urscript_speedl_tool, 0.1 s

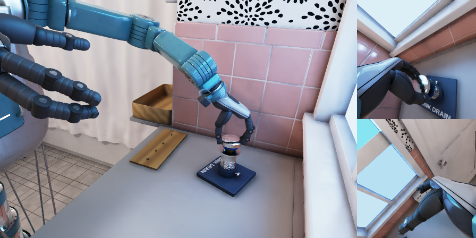R -109 73 281, 84 33 44, 32 34 -88, 96, tips 15 -12 123, 21 106 124, 4 106 125. L 160 340 590, 0 100 1, -99 0 -11, 51, tips 16 -12 124, 24 -78 125, 6 -79 125. Base. Camera 469, 1 43 90, 100 -3 0

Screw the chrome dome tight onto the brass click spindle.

speedl(in_tool([0.000, 0.000, 0.000, 0.00, 0.00, 0.00]), a=5) # right
rq_move(0) # right
set_thumb([0.000, 0.000, 0.000]) # right
set_index([0.000, 0.000, 0.000]) # right
set_middle([0.000, 0.000, 0.000]) # right
speedl(in_tool([0.003, 0.003, 0.001, 0.01, 0.02, 1.64]), a=5) # left
rq_move(159) # left
set_thumb([0.000, 0.000, 0.000]) # left
set_index([0.000, 0.000, 0.000]) # left
set_middle([0.000, 0.000, 0.000]) # left
set_base([0.000, 0.000, 0.00])
